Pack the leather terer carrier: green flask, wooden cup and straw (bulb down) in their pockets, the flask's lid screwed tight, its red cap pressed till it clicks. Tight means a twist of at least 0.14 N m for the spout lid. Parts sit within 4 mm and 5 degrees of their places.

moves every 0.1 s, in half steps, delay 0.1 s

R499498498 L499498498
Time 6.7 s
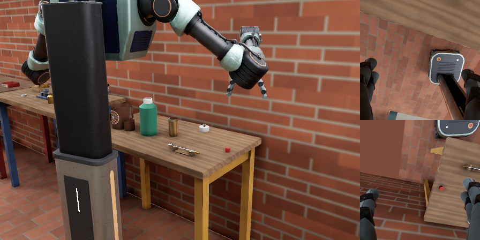C517 R563578582500600500409500542126t500425646i512574647m488574647e548543507 L386585662500600500591500458126t500575645i512426647m488426647e339554605

R485494496502492499500 L504492509504504498500
R466488493504482498500 L513484525509508496500
R448482490506472498500 L523476538514512492500
R439480489508466499500 L526472545518516490500
R434478487510464498500 L527470549518516490500
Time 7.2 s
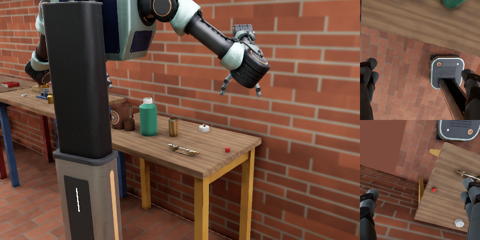C517 R555576581501600503404500528126t500425646i512574647m488574647e549541504 L390581668504600507587500451126t500575645i512426647m488426647e341555607

R432476488508464499500 L527470549518516490500
R432478488509464501500 L530468550518516490500
R434478489509464501500 L529470553517516488500
R443480489507468501500 L528470551518516486500
R457486492505476502500 L527470549516516487500
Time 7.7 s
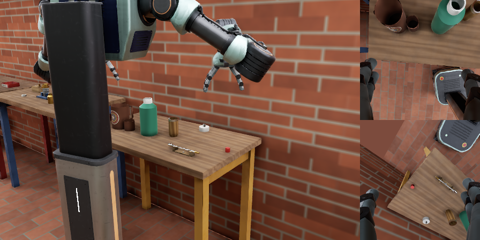C517 R537570579500599512400501494126t500425646i512574647m488574647e551536498 L399573683517596521579500438126t500575645i512426647m488426647e348555613

R473490494503484503500 L522474543515514489500
R488494497 L519480533511510491500
R497498497 L512488519507506495500
L505494507
L500496500502502499500
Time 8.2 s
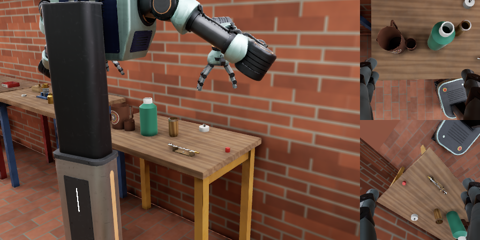C517 R532569579497599514401500484126t500425646i512574647m488574647e551535497 L405568692526592528572500431126t500575645i512426647m488426647e351553618

hold
hold
hold
hold
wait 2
R498496496 L498496496
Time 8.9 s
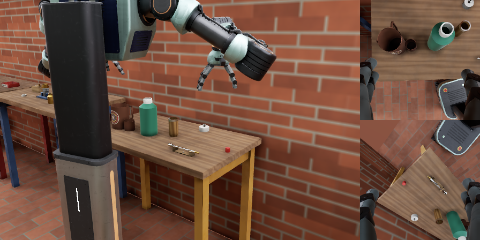C517 R532569579497599514401500485126t500425646i512574647m488574647e551535497 L405568692527592528572500430126t500575645i512426647m488426647e351553618

R498496494
L497498497
hold
hold
L526498504500502500500t500495500i500505500m500505500
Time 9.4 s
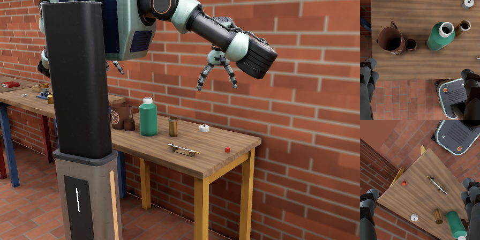C517 R532568578497599514401500485126t500425646i512574647m488574647e552533496 L404568692527592528572500430126t500575645i512426647m488426647e351553618

L555498511501506497500t500488500i500512500m500512500
L577498517502510499500t500488500i500512500m500512500
L589498521502512499500t500490500i500511500m500511500
L594496521502512499500t500493500i500511500m500511500
L591496520502512499500t500495500i500511500m500511500
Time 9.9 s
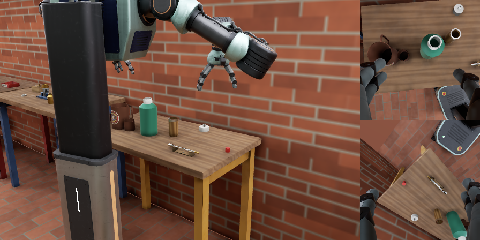C517 R532569578497599514401500485126t500425646i512574647m488574647e552533496 L423568696530592526566500425104t500561646i512441647m488441647e371557621

L588498519502512499500t500495500i500511500m500511500
L582498519502510499500t500494500i500511500m500511500
L568498517502508499500t500492500i500504500m500504500
L548496510502506499500t500492500i500504500m500504500
L524498505t500491500i500504500m500504500
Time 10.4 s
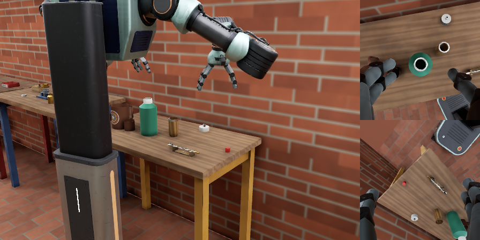C517 R532569578497599514401499485126t500425646i512574647m488574647e552533496 L445568701533591524559500419081t500552646i512454647m488454647e395553623

L505498502t500502500i500502500m500502500
L497498499499500498500t500494499i500508499m500508499
Lt500498500i500501500m500501500
Lt500496500
Lt500497500i500501500m500501500
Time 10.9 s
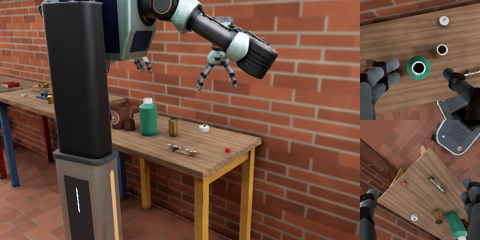C517 R532568578497599514401500485126t500425646i512574647m488574647e552533496 L447568702533591523558500419069t500545646i512459647m488459647e398552624

Lt500498500i500499500m500499500
R499506498e498512501 L497506499e501506502
R499518498e498526501 L497518497e501520502
R498532496e498540501 L497534497e500534500
R498544496e494552501 L497546499e500542500
R497550499e489558500 L498550501e499544498
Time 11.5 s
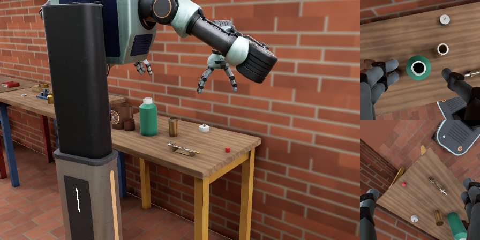C517 R532573578497599514401500485126t500425646i512574647m488574647e552538496 L447572702533591524558500419068t500543646i512458647m488458647e398556624

R497546499e494552501 L497546499e500542500
R498538496e498544501 L497536497e501540502
R498538496e498544501 L497538497e503540501
R498538496e498546501 L499538498e503540501
R498540496e498546501 L499540498e503540501
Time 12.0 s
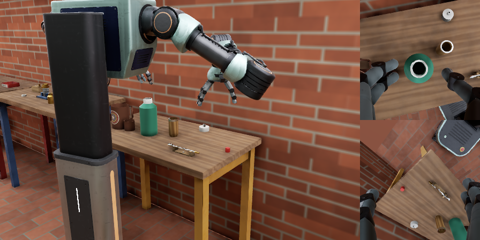C517 R532586578497599514401500485126t500425646i512574647m488574647e551550496 L447585702533591524558500419068t500543646i512458647m488458647e398568623

R499536498e499544503 L497536499e501538502
R497538499e498546501 L497538499e501540502
R497536497e501542502 L497536499e501540502
R498526496e506532504 L497526499e502536506
R499512498e506518504 L497512499e502520506
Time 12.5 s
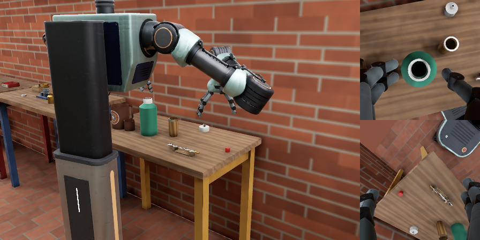C517 R532597578497599514401499485126t500425646i512574647m488574647e551561496 L447596702533591524558500419068t500543646i512458647m488458647e398579623

hold
hold
hold
hold
L499520498
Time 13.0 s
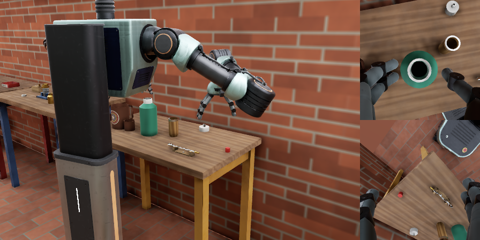C517 R532598578497599514401499485126t500425646i512574647m488574647e552563496 L447597702533591524558500419068t500543646i512458647m488458647e398582624

L501540497
L499546498
L497542499
L497536497
L497528497t500496500i500504500m500504500
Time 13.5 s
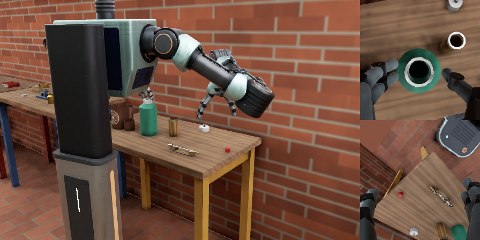C517 R532598578497599514401499485126t500425646i512574647m488574647e552564496 L447607702533591523558500419068t500543646i512458647m488458647e397584621

L499516498t500488500i500512500m500512500
Li500512500m500512500
Lt500488500i500512500m500512500
L497498499t500498500i500501500m500501500
Lt500495498i500503499m500504499
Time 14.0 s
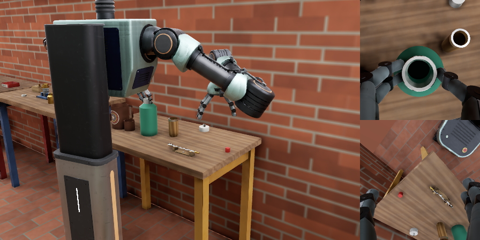C517 R532599578497599514401499485126t500425646i512574647m488574647e552564496 L447611702533591524558500419046t500532646i512469647m488469647e397585620

Lt500489497i500507498m500508498
L497496499t500485495i500511497m500512497
L497476499t500486496
L496452500501498502500t500485496i500512497m500513497
L487436505503488501500m500514497
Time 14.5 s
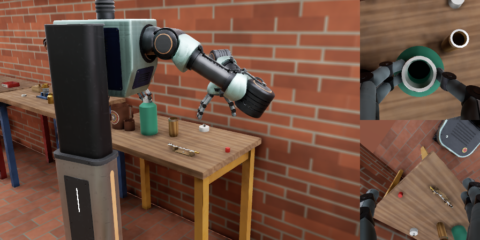C517 R532599578497599514401499485126t500425646i512574647m488574647e552564496 L447608702533591523558500419043t500530645i512470646m488469646e397585620

L475432508502478499500
L465434515500470500500
L463442516500466500500
L464446518500466500500
L464448518500466500500
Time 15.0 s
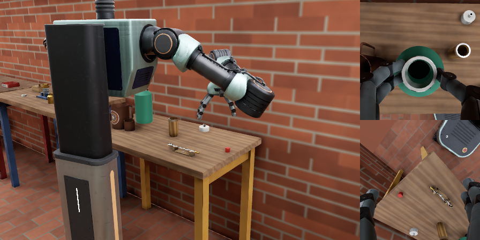C517 R532598578497599514401499485126t500425646i512574647m488574647e552563496 L440592706526591531576501435043t500530645i512470646m488470646e397581625

L464446518500464500500
L463446516500464500500
L463446516500466500500
L463448516500466500500
L467452514500468500500
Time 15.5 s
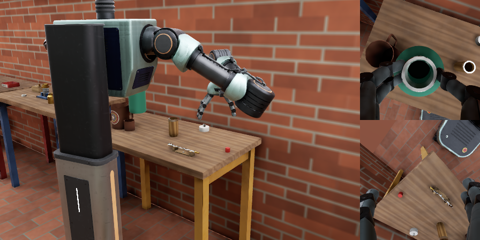C517 R532599578497599514401499485126t500425646i512574647m488574647e552563496 L430579711515591538593500463043t500530645i512470646m488470646e396575631

L471458513500474500500
L478468509500482500500
L485476506500486500500
L492486501
L497494499501498502500
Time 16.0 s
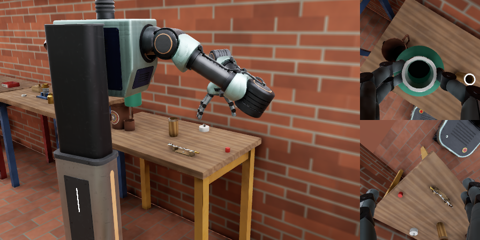C517 R532599578497599514401499485126t500425646i512574647m488574647e552563496 L425570715507592540598500482043t500530645i512470646m488470646e396569636

L497496499
hold
hold
hold
L478496514
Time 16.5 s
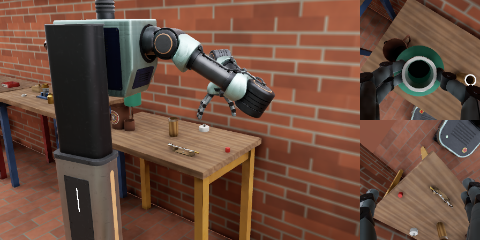C517 R532599578497599514401499485126t500425646i512574647m488574647e552563496 L424570715506592540598501483043t500530645i512470646m488470646e397568636

L455496532501500497500
L438496548
L428498557
L430498556
L440496547
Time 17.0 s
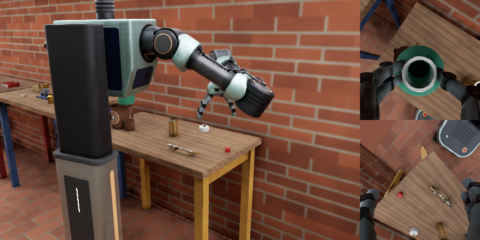C517 R532598579497599514401500485126t500425646i512574647m488574647e552563496 L411570727507591540599500483043t500530645i512471646m488470646e387564641

L454496535
L462500527
L475512517
L483524512
L493532503
